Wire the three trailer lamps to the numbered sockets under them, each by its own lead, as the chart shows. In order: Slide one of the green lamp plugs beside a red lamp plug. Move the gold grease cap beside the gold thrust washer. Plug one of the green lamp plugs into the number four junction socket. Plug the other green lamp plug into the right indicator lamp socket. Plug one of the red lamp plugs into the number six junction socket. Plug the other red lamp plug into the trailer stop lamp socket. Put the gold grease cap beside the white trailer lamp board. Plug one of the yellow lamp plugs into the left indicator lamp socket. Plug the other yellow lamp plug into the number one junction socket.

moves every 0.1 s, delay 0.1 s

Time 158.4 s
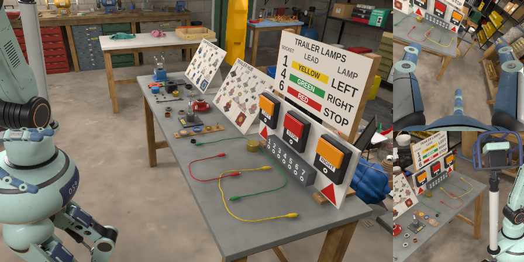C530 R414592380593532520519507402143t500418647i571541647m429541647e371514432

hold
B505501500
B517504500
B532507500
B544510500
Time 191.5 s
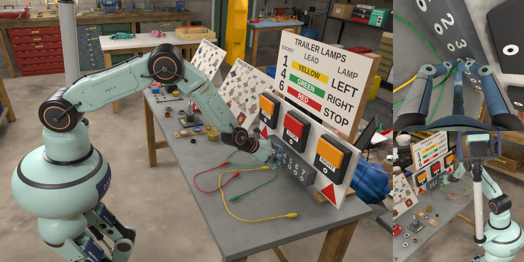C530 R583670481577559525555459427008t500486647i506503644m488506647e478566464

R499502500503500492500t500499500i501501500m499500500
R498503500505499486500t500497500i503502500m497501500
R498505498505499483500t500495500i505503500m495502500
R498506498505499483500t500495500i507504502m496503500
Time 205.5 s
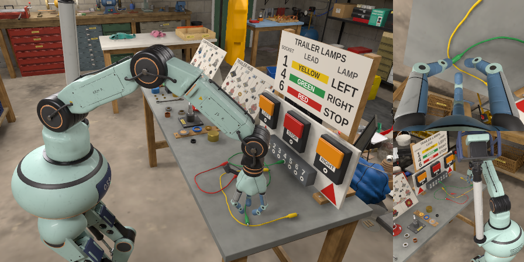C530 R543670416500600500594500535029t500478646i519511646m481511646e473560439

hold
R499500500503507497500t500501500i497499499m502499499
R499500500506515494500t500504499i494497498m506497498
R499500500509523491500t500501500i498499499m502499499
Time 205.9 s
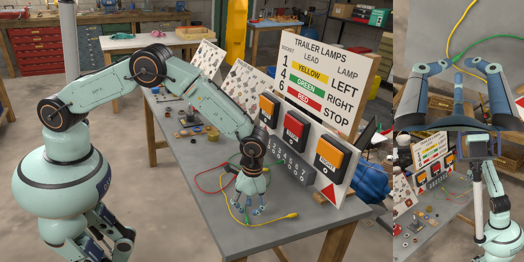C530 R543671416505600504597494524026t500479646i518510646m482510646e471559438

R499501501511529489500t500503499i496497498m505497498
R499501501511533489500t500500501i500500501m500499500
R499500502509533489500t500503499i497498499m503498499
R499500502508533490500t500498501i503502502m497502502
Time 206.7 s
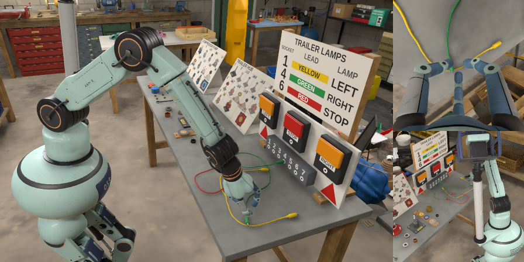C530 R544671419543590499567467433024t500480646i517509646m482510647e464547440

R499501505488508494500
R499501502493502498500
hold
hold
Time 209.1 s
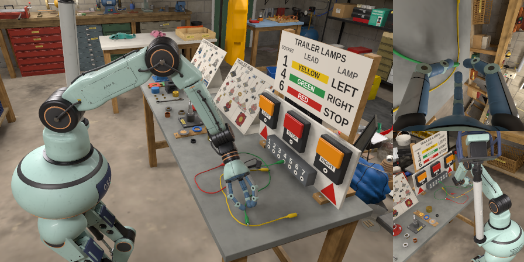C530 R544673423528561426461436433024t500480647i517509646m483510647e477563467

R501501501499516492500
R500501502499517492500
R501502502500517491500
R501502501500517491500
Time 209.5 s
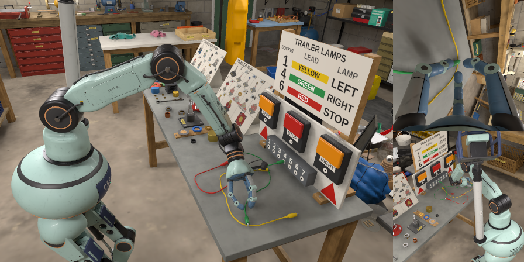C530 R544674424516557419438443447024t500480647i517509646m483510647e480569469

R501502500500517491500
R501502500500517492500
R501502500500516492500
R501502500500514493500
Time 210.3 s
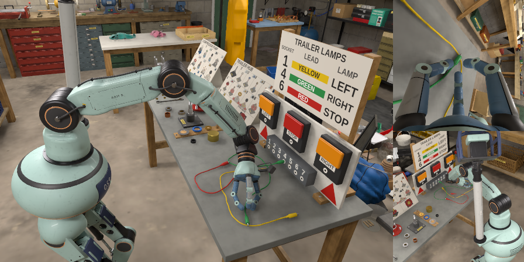C530 R544675423494556417412458478024t500480647i517509646m483510647e483580469

hold
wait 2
R500501499
R500501497
R499501495
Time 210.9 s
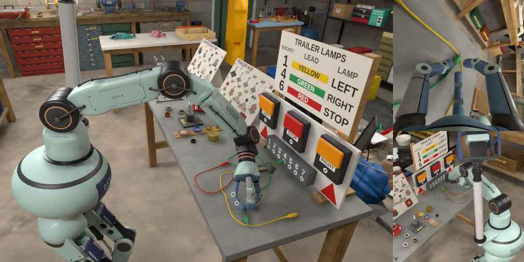C530 R544675423494556417412459478024t500480647i517509646m483510647e483581469

R499501494
R499502495500501500500
R499502495
R499501495
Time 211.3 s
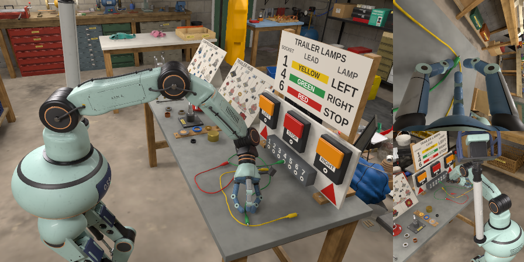C530 R544676421493556417411459479024t500480647i517509646m483510647e484581468

R499501495
R499502495
R499503495
R499502495
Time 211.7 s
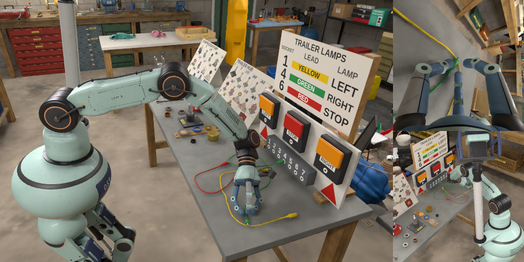C530 R543677418493556417411459479024t500480647i517509646m483510647e484581466

R499502495
R500503496
R500505497
R500505498
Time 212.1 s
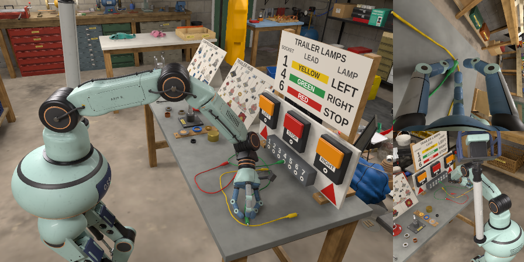C530 R543678416493556418411459479024t500480647i517509646m483510647e484582465

R500506499
R500506500
R500500500
hold
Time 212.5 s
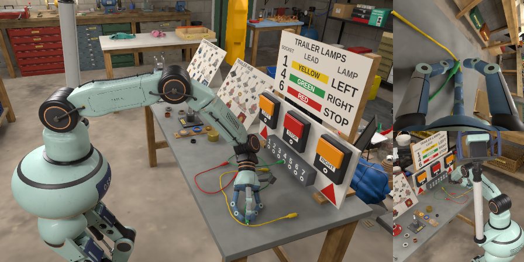C530 R543680416493556417411459479022t500482646i517509646m484510647e484583465

Rm499500500
Rt500499500
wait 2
R500501500t500502500i498499500m502499500
Rt500504500i496498500m505497500
R500502500t500504500
Rt500504500i496498500m505497500
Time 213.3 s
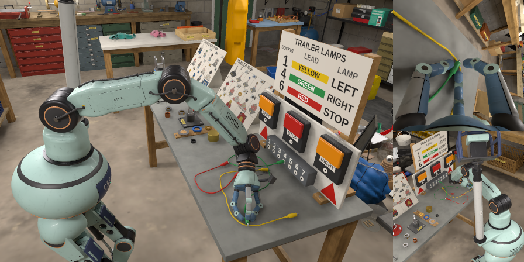C530 R543680416493556417411459479018t500483646i515508646m486508647e484583465

R500501499t500504500i496498500
R500501498t500499500i496498500m500499499
Rt500502499i497498498m505496497
R500501499t500502498i497498497m507495496
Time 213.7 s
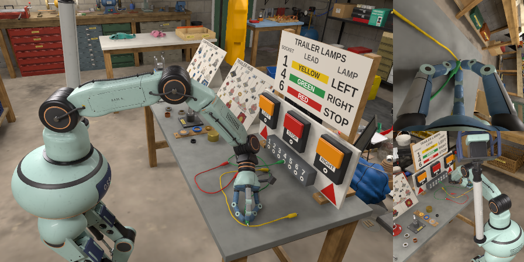C530 R543680416493556417411459479012t500486646i511506646m488508647e484583465

R500501499t500504499i497498498m507495497
hold
Rm504495498
Rm504494497
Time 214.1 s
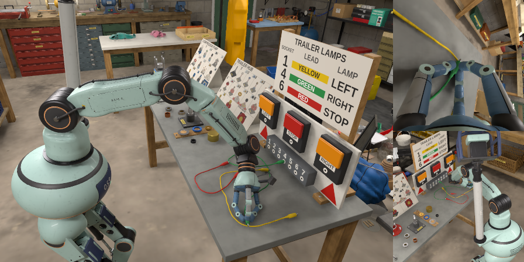C530 R543680415493556417411459479008t500486646i508504644m490508647e484583465

hold
hold
hold
hold
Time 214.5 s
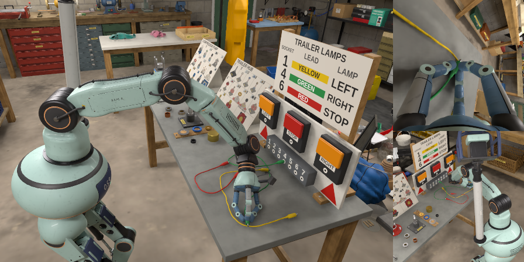C530 R543680415493556417411459479008t500486646i507504644m490508647e484583465

R500500499
R500498499
R500496500i501501500m503494498
R500494500499499500500t500502498m502494498
R501492502499494500500
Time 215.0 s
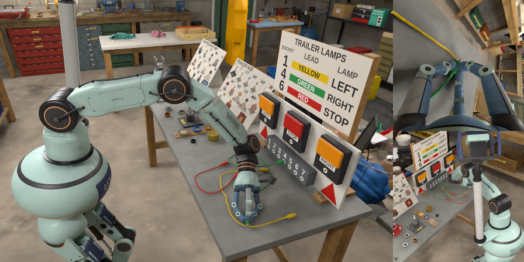C530 R543679415494556417411459479009t500486647i508504644m489508647e484582465

R502490504500488500500m503495498
R506489507500481500500t500504499
R510490510499476500500
R512491513499475500500
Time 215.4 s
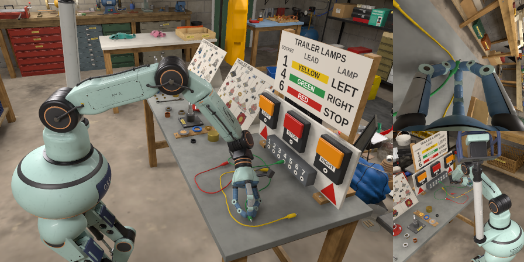C530 R546675418512555418418458460010t500485646i508505644m489507647e481572466

R514492515499474500500
R516494516500474500500
R517495516500474499500
R518496516500474499500
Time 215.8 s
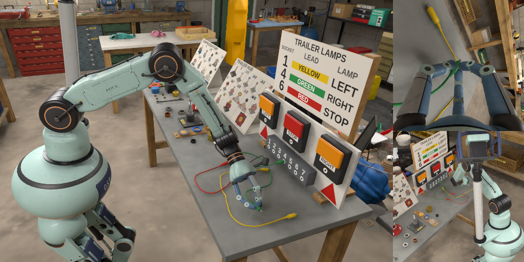C530 R553672425543555428440458432010t500485647i508505644m488507647e477563466

R519496516499474500500t500504498
R520497516499474499500i499499500m505495497
R520498517500474499500t500505498
R521498517500474499500
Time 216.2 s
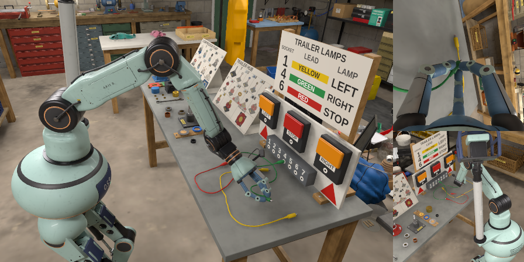C530 R562670433568554450471457415009t500485646i508505644m489507647e476560463

R522498516500474499500t500504498
R524498516500473499500
R525498516500473499500
R524499515500475499500
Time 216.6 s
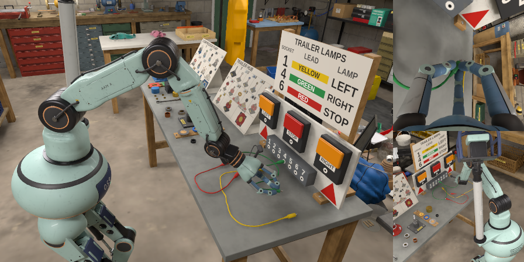C530 R572670442582553479505457410009t500486646i507504644m489507647e476561457

R523500514501476499500
R523500513501477499500
R522500511500478499500
R520501509500481499500
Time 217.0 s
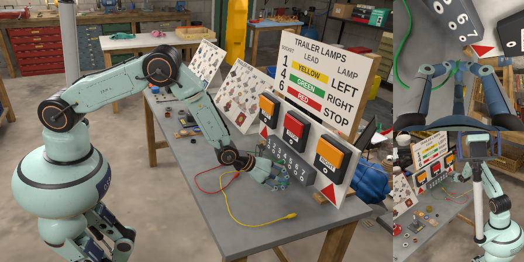C530 R582670449584553509536457417009t500486646i507504644m489507647e478566451

R517501507501485500500
R513501505501489499500
R508501502500492499500
R504500501i501501500m503495498
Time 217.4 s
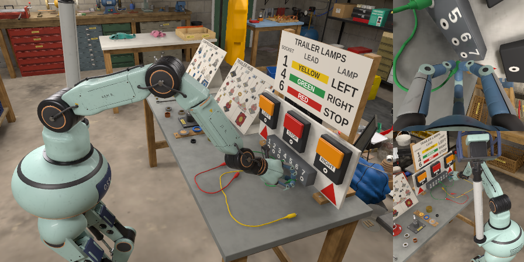C530 R588671453581553526552457426008t500486646i507504644m489507647e480573447

hold
hold
hold
R503499500499503505500
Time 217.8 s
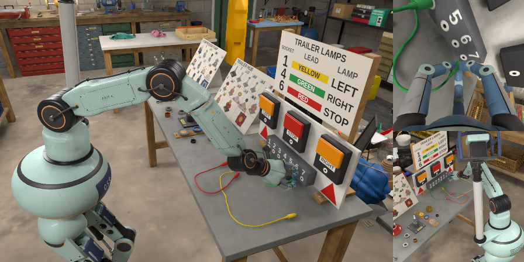C530 R589671453580553528553457427009t500486646i508505644m489507647e480573447

R506499501498506508500
R506498502498505506500
R505499502
R504500501
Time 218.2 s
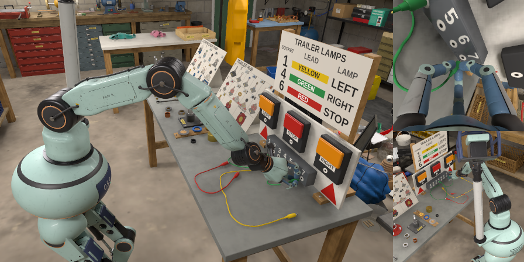C530 R591670453577559522552460425009t500486646i508505644m488507647e480572450

R503501501
R503500501
R503499501
hold
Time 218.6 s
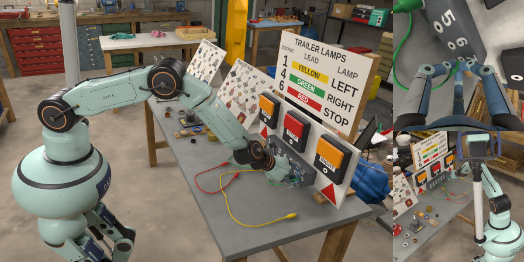C530 R592671453577560521552460425009t500486646i508505644m488507647e481573450

R502500501
hold
R502500501
hold
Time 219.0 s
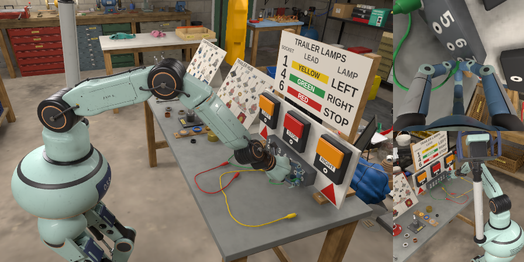C530 R593670454577560521552460425010t500486646i508505644m488507647e481573450

hold
R502500500m505496497
Ri499499500
R502500501
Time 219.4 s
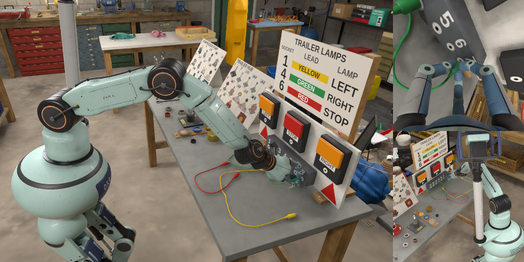C530 R593670454577560521552460425010t500486646i508505644m488507647e481573450

Rm505495497
hold
hold
R501501500500500499500t500502499m503498499
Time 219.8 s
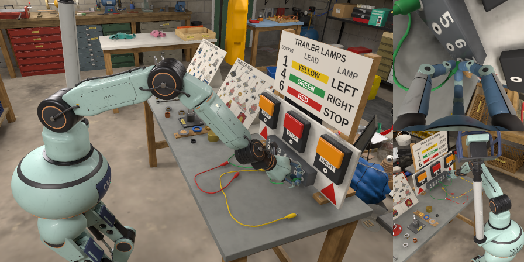C530 R593670454577560521552460425009t500486646i507504644m488507647e481573450

R500501500501500497500t500501500m501500500
R499502500503499492500t500498500i502501500m498501500
R498503499504498486500t500496500i504502500m496502500
R498505498505497482500
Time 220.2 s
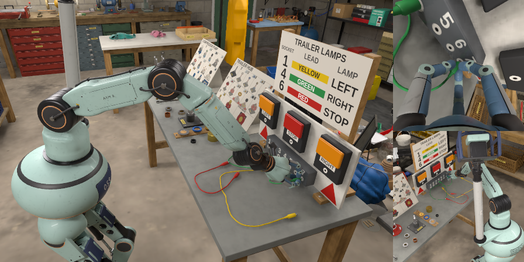C530 R593671454582552524549458424011t500484646i508504644m487508647e481575449

R497506498506497481500
R496507498506497482500i504503501m498501499
R496507499505498483500i505503502m499501500
R498504500503499489500
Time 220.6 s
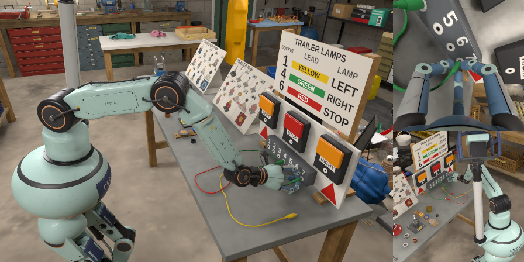C530 R591672453591527531540452422018t500481646i512507645m484509647e484586445

hold
Ri502501501
R499501500
Rt500504501i497498501m505497500
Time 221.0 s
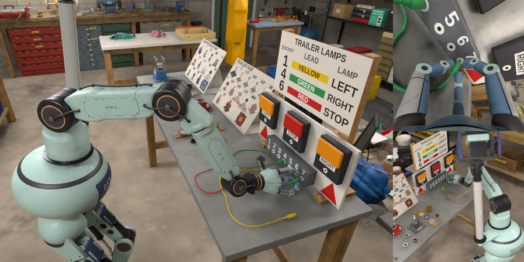C530 R591673454593520532538451421022t500481646i516509646m483510647e484588445

R501504501i496498500
R501506502t500504500
R501505501t500506500i495497500m505497500
Rt500501499i496497500m501499499
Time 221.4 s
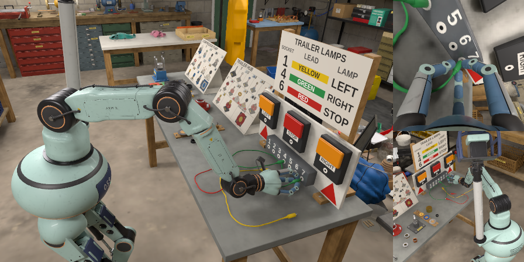C530 R591675454593520532538451421014t500485647i513507647m487508647e484590445

Ri496497500
R500499500t500506497i494497497m508495496
R500497500t500516493i484491490m519489489
R500496500t500520490i479489485m524486484
